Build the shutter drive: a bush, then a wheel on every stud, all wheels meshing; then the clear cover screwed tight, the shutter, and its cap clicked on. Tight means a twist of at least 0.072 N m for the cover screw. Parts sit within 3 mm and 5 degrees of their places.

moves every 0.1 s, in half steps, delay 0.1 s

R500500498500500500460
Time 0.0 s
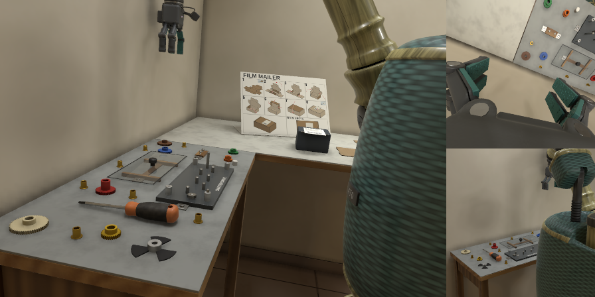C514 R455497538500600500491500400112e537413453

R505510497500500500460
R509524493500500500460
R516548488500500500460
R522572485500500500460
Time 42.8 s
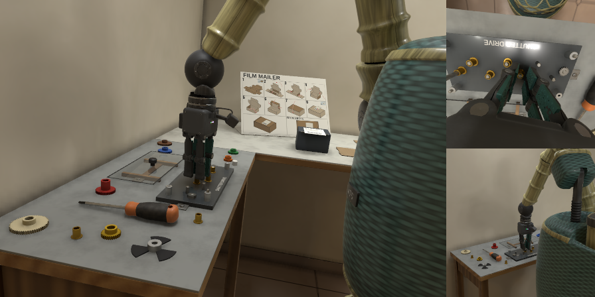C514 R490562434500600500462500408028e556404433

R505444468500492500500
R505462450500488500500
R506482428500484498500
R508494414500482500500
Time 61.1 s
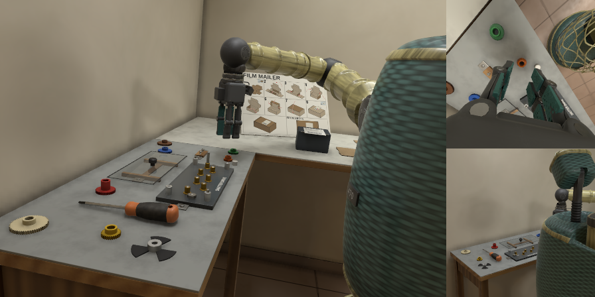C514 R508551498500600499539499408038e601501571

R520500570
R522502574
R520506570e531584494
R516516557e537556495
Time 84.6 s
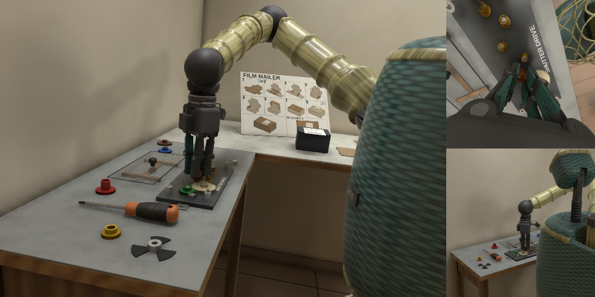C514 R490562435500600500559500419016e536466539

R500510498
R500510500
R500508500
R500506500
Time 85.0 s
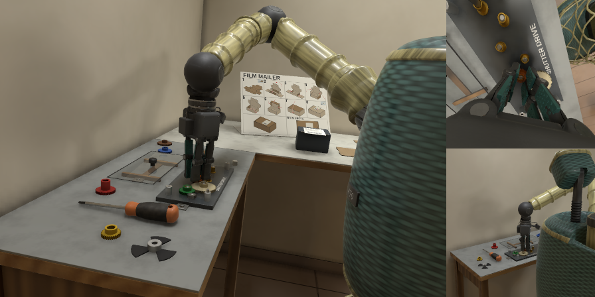C514 R490565435500600500559500419016e535467538

hold
hold
R500502500500500500510
R500502500500500500508
hold
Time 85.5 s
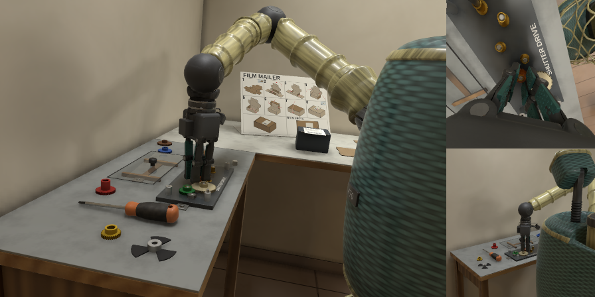C514 R490565435500600500559500419017e535467538

hold
R500490498
R500472498e510496503
R497452506500500500514e521492509
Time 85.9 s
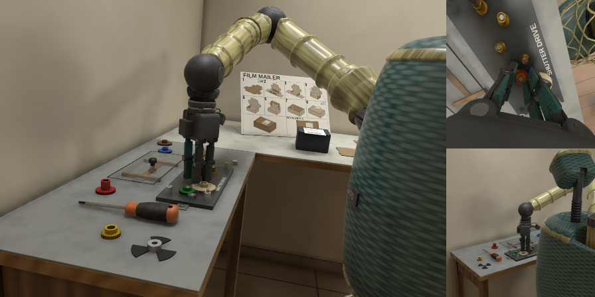C514 R490565435500600500559500419024e536467538

R491436517e534488515
R484442538e543498526
R472462565e547518539
R462484583e548532545
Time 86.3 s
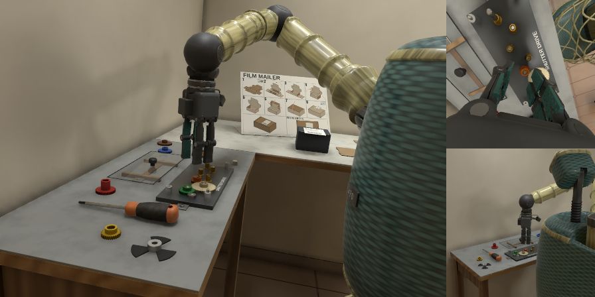C514 R488553439500600500559500419038e543466542

R458496591e544538543
R458500593e543538541
R458500593e540534534
R458500593e534534529
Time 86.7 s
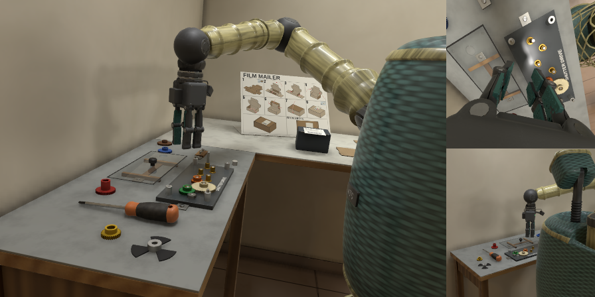C514 R479550459500600499559499419038e553474552

R458500595e532532527
R458502595e529528522
R458502593e525526520
R458500593e518524515
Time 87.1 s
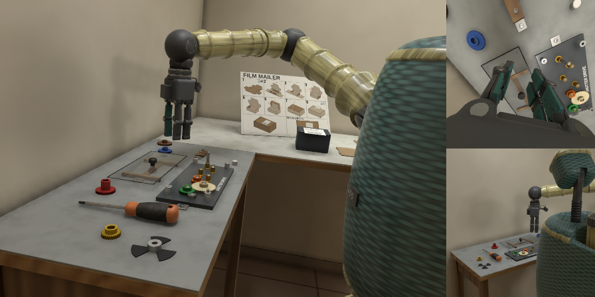C514 R470550480500600499559499419038e560481558

R458500593e516520512
R462504583e511516510
R468510568e505514507
R477522545
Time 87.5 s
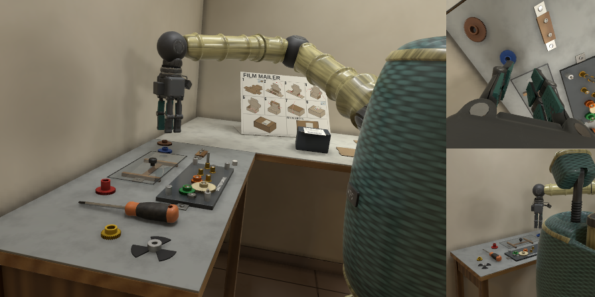C514 R461551500500600499559499419038e564486561

R489532521
R497530504
hold
hold
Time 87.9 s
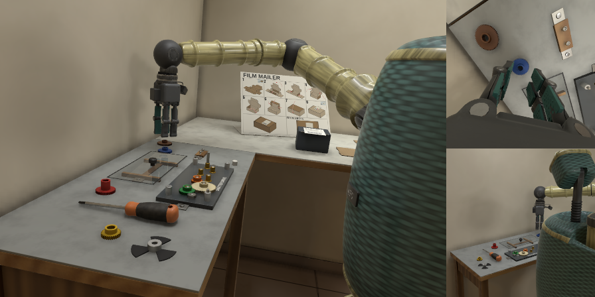C514 R458557506500600500559500419038e564488562

R500498498
hold
R500506500500500500492
R502516502
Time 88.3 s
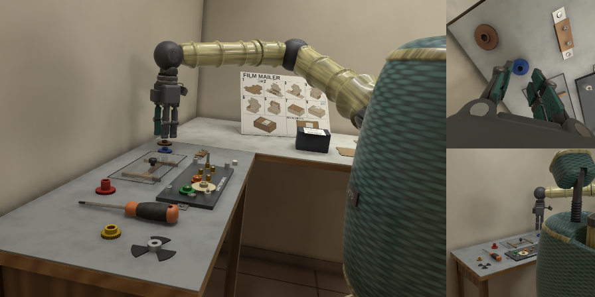C514 R458557506500600500559500419038e564488562

R502530502
R502540502
R500540500
R500532498e497516504
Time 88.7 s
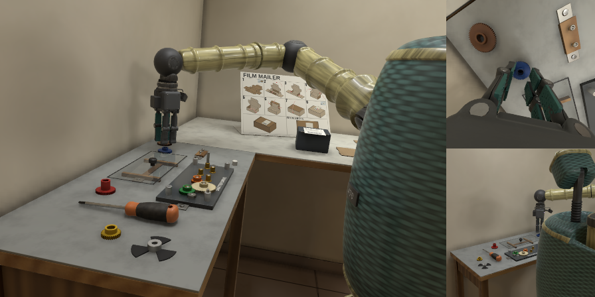C514 R458563507500600500559500419030e564490562

R500520498
hold
hold
R500498498500500500470
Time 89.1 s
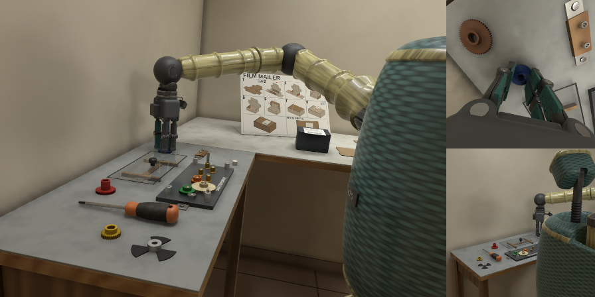C514 R458568507500600500559500419030e563492563

hold
hold
hold
hold
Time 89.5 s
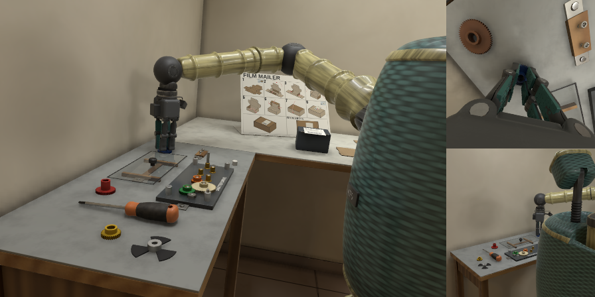C514 R458568506500600500559500419016e563492563

hold
R500480500
R502458498
R505434491
R511424479500502500500
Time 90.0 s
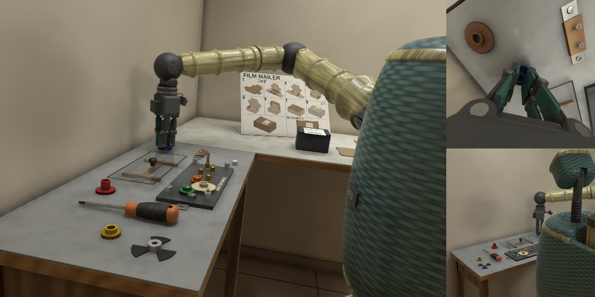C514 R458564507500600500559500419016e564490563

R525440455e503480494
R538464431e499482494
R547484414500502500500e493482491
R552494407e491482491
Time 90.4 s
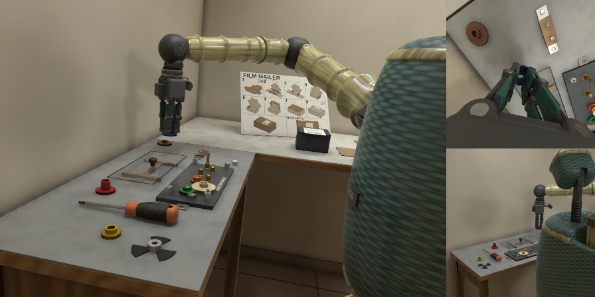C514 R464551498500600500558500419016e565486562

R554500405e486482488
R552500407498502498500e480478485
R552500405e475472480
R554500405498502500500e473470476
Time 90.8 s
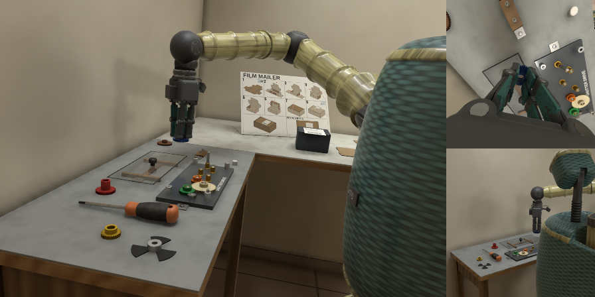C514 R475551477500600500557501418016e562481559

R554500405500504500500e470466473
R554500405e464462469
R552500405e461460464
R549504410e459462462
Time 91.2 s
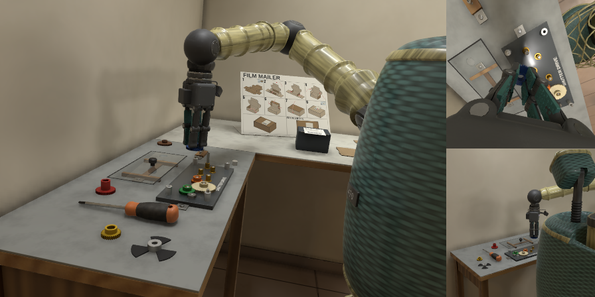C514 R485550459499600501555501417016e555473553

R539522429e458474468
R528540449e461490476
R514544474
R505538491498502500500
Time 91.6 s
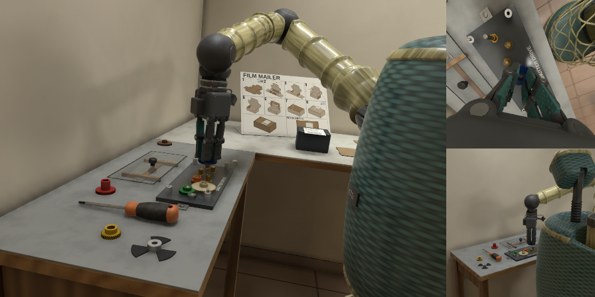C514 R496555441500600501556501417016e546467545

R500522498
hold
hold
hold
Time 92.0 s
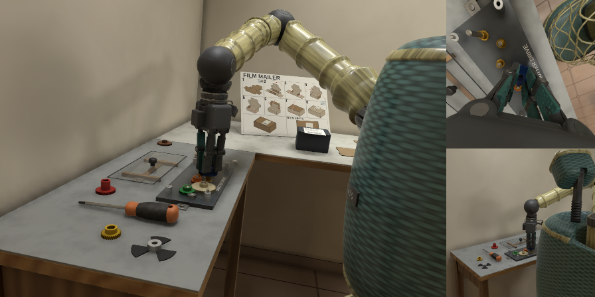C514 R496560440500600500555500416016e544468544

R500500500500496500500
R502502502500492500500
R502506502500492500500
R502508500
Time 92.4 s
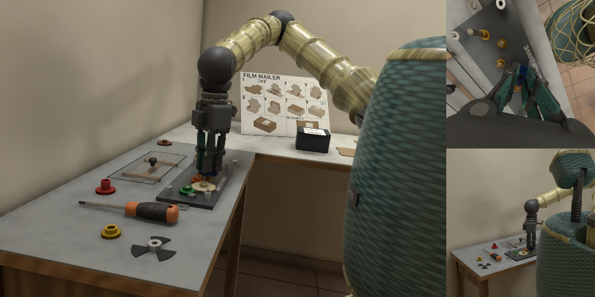C514 R496561440500600500558500418016e544468545

R500510498
R500510498
R500510500
R500508500
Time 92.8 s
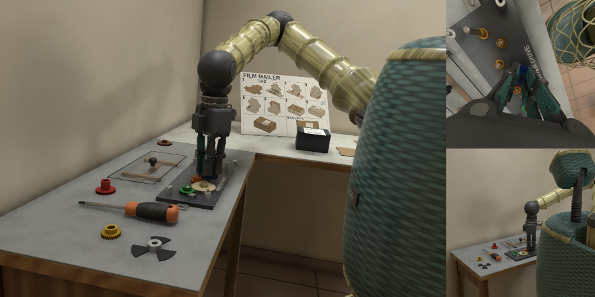C514 R496563440500600500559500419016e543469545

R500508500
R500510500
R500508500
hold
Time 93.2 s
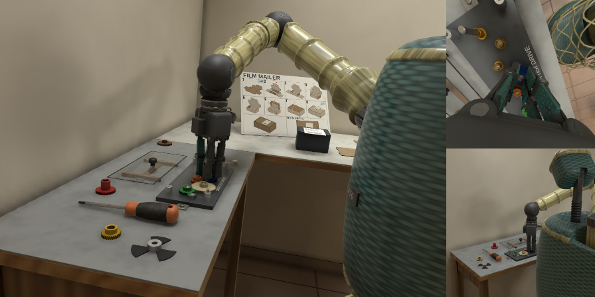C514 R496565440500600500559500419016e543469545

hold
R500500500
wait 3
R500500498500500500510
R500500498500500500508
hold
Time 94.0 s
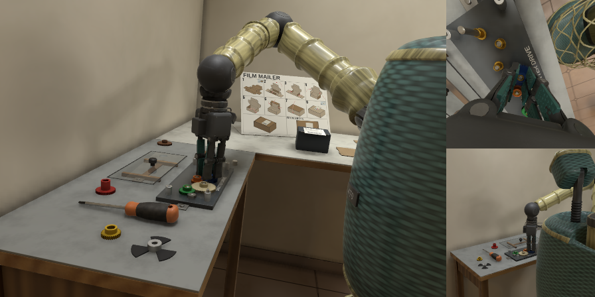C514 R496565440500600500559500419017e543469545

hold
R500492500
R500478500
R498460502500500500514
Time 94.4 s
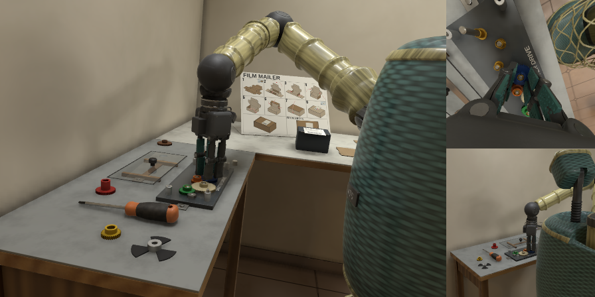C514 R496564440500600500559500419024e543469545

R494442513e529490510
R485438532500502500500e541500522
R474458557500504500500e548518533
R462480577500506500500e547532537
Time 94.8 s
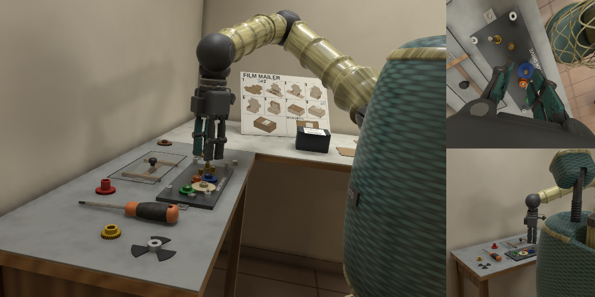C514 R494552446500600500558500418038e550467547

R457494589500508500500e547540539
R456498593502510500500e543540537
R456500591502510500500
R454500590502510500500
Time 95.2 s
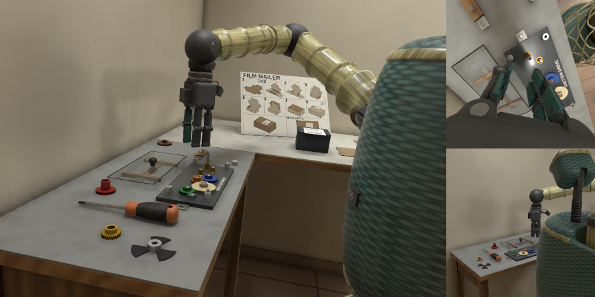C514 R485550465500600499553499415038e560476556

R454500592502510500500
R456500593502510500500e525532520
R456502593502510500500e520532517
R456502593502510500500
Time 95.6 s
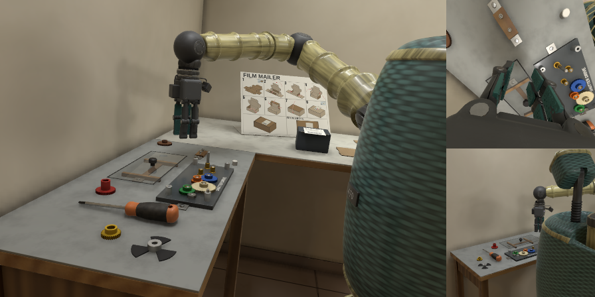C514 R475550486500600499546499411038e567483561

R454500590502508502500
R454498592502508502500
R456500593502510500500e505516507
R454500592502510500500
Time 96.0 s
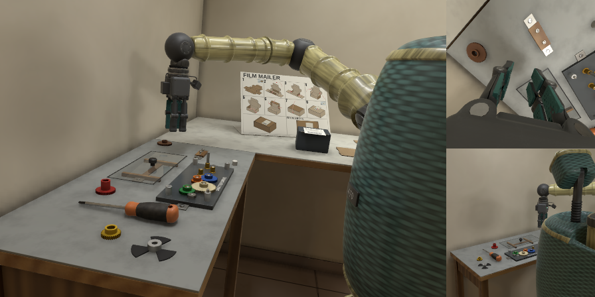C514 R465550506500600499540499408038e571487564

R454500592
R459502585
R466510570
R475520549
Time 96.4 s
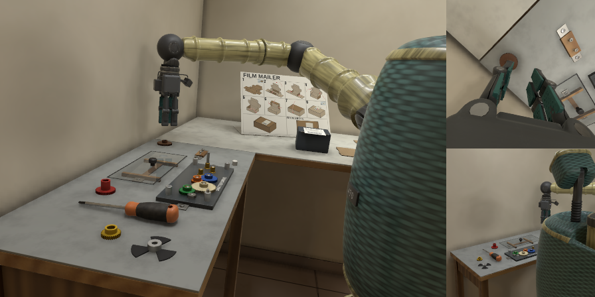C514 R456551525500600499537499407038e570489564

R486530524e492512501
R495530505e497516504
R500516500502502500500
hold
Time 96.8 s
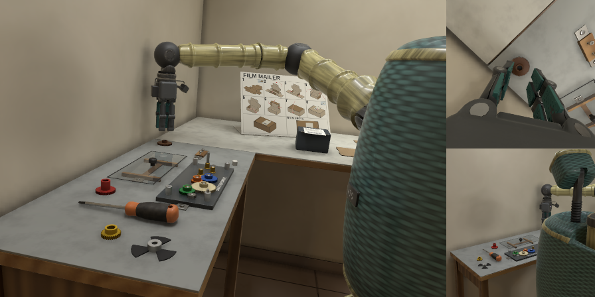C514 R454557530500600499537499407038e569491564

hold
R500500498
R500504500500500500492
R502514502
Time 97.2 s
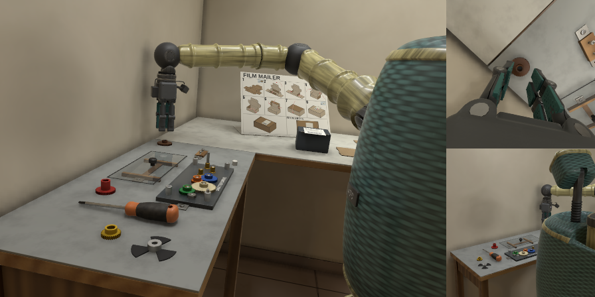C514 R454557530500600500536500407038e569491564

R502526502
R502538502
R502542500
R500534500
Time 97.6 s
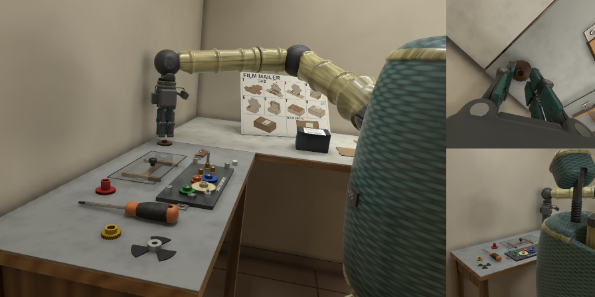C514 R454564531500600500536500407030e568493565

R500522498
hold
hold
R500498500500500500470
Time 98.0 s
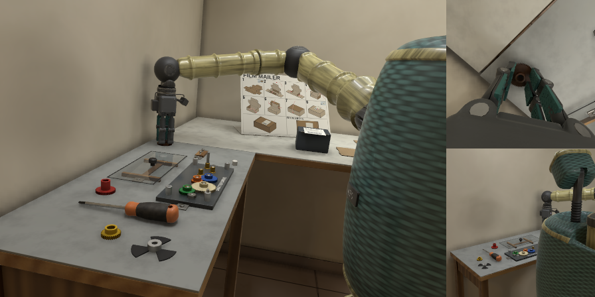C514 R454568531500600500536500407030e568494565

hold
hold
hold
hold
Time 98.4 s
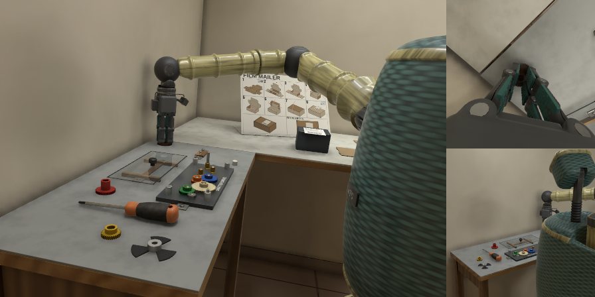C514 R454568531500600500536500407016e568494565

hold
R500480498
R501458496
R503434490e508488499
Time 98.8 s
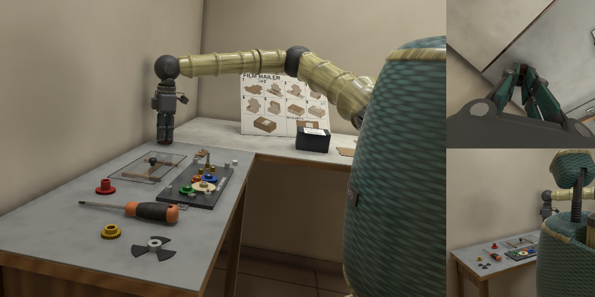C514 R454565531500600500536500407016e568493565

R509422479e510488499
R521440455500498500500e510482497
R533464428e508484497
R542484409e506490499
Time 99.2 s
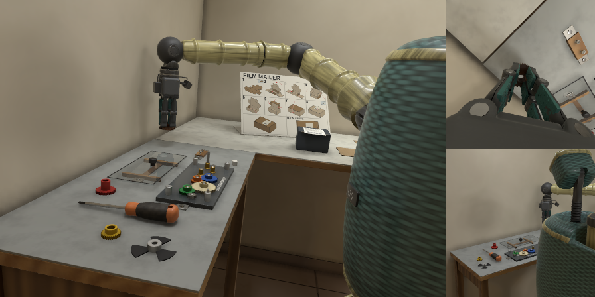C514 R457552524500600500537500407016e570490565

R544494403e500492498
R545500401
R545500399498498500500
R545500397
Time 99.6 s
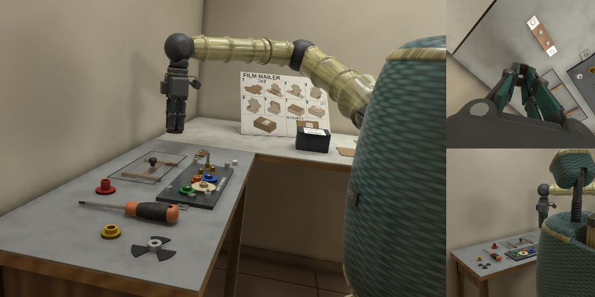C514 R467551503500600500537501407016e571488564

R545500399e482478487
R545500401500498498500e474478484
R545500399
R545500399
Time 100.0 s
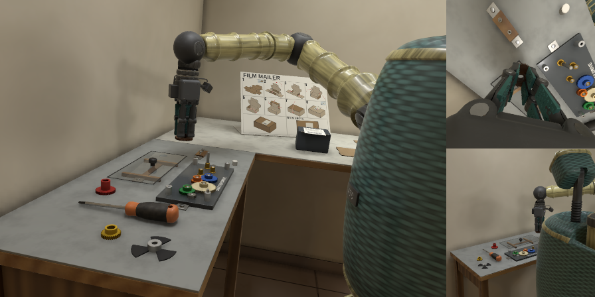C514 R477551482500600501538501408016e567483561

R545500399
R545500401498498500500e462466472
R542504405e458470470
R535522424
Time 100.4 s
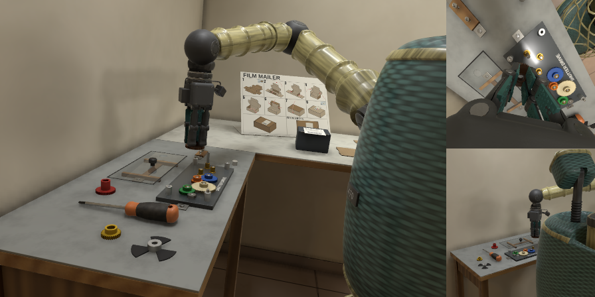C514 R487550460499600501539501408016e559474555

R524540447
R510544473
R503538490
R500520498
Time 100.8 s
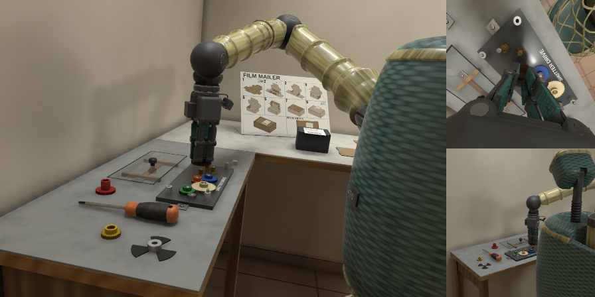C514 R491559451500600501539501408016e552470550

R500506498
hold
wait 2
R500502502
R500504502
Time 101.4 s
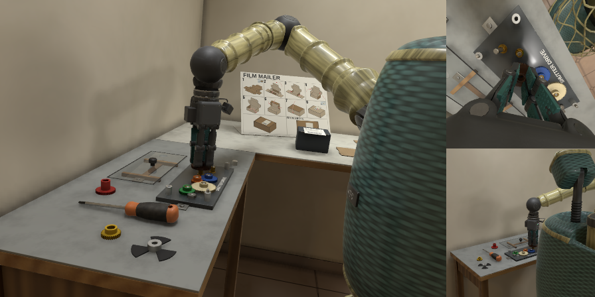C514 R491560450500600500539500408016e551471550

R500506502
R500508500
R500510500
R500510500
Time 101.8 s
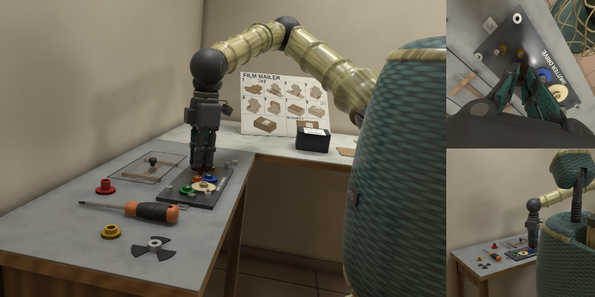C514 R491562451500600500539500408016e551472550

R500510500e495510503
R500510498
R500510498
R500508500
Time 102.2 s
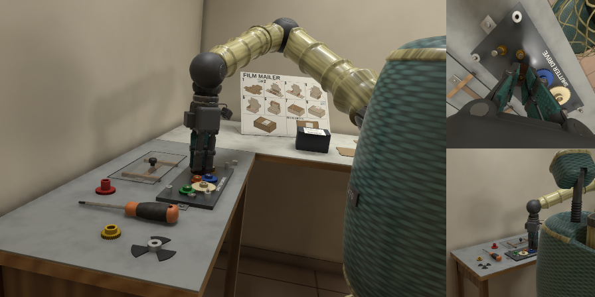C514 R491564451500600500539500408016e550473550

R502504500
hold
hold
R500502498500500500510
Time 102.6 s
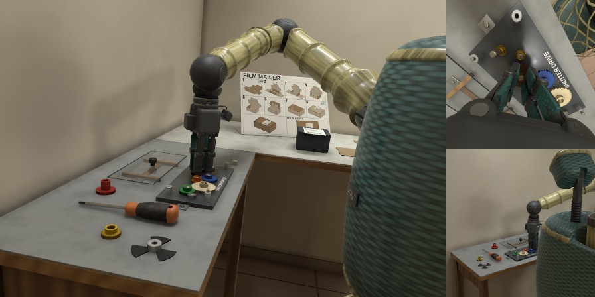C514 R491565451500600500539500408016e550473550

R500502498500500500508
hold
hold
R500496500
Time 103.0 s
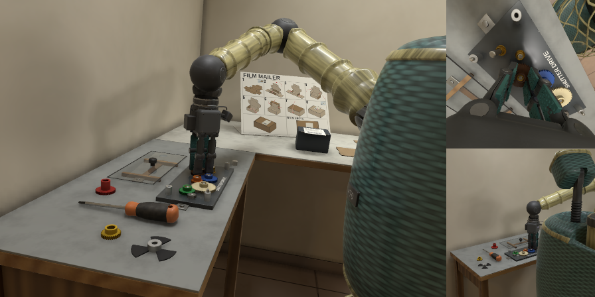C514 R491565451500600500539500408024e549473550

R500482500
R498464498500500500514
R496446489
R492436475e496472483
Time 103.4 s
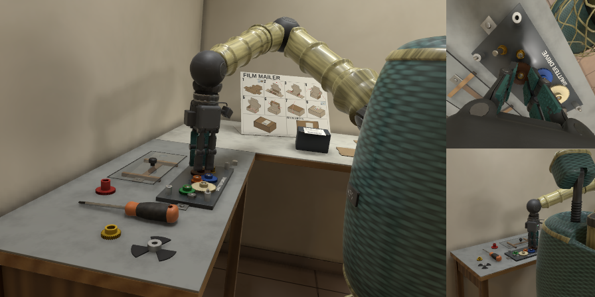C514 R491563451500600500539500408024e551472550

R481450451e467464463
R470472429e440456441
R462488414e424456426
R463496408500502500500e420462422
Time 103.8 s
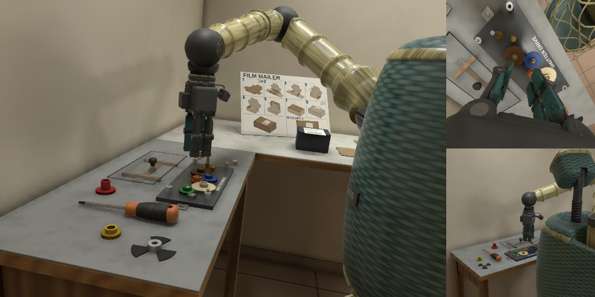C514 R487551441500600500539500408038e544464542

R463500408e423468420
R461502405e425476418
R461500405e431480417
R463500408e437484418
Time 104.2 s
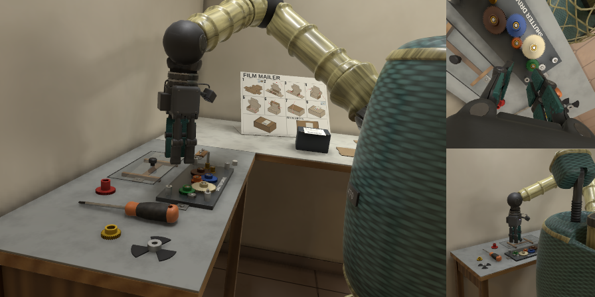C514 R479550421500600501539501408038e527456524

R463500408e439488416
R461500407498502502500e442490415
R459500407e446494415
R461500407e450498414
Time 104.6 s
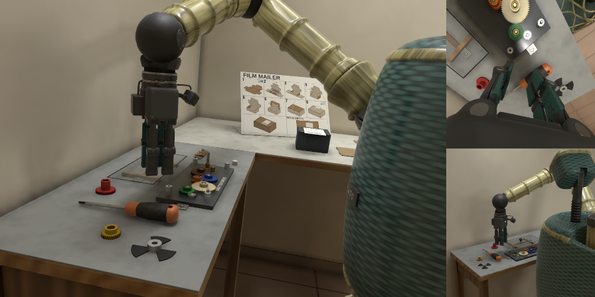C514 R470550400500600501538500408038e513453505

R463502408e454502414
R464502412e457504419
R469508425e464508430
R476516446e471512447
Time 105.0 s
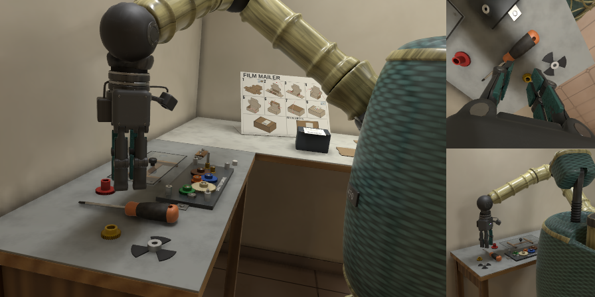C514 R463551382500600500538500407038e503453486

R488526472e480514471
R495532491e486514488
R498522500
hold
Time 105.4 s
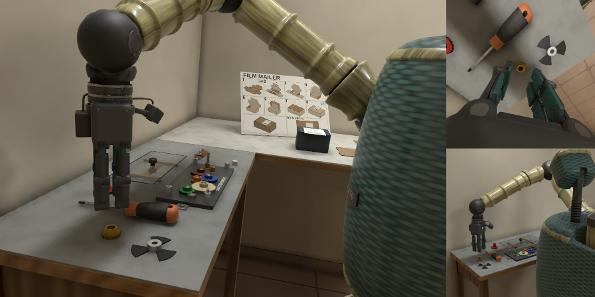C514 R459556372500600500538500407038e498455478

hold
hold
R500512498500500500492
R500526498
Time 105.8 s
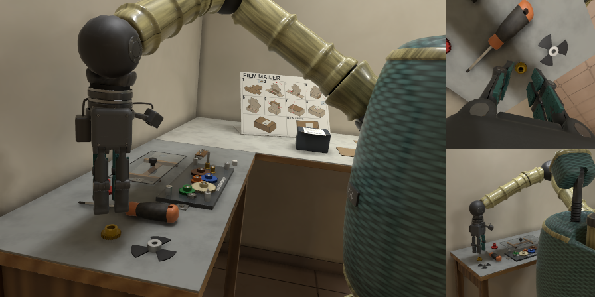C514 R459557372500600500538500407038e498456478

R500538498
R500542500e487520494
R500536500e486520496
R500526500e490514497
